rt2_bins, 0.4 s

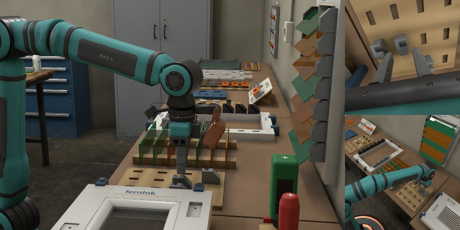R 569 -338 77, 0 -1 -100, 30 95 -1, 38. Base. Camera 393 -1343 483, 14 96 -26, 99 -15 -1

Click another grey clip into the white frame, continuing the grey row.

0 128 128 100 130 128 128 167 128 128 128
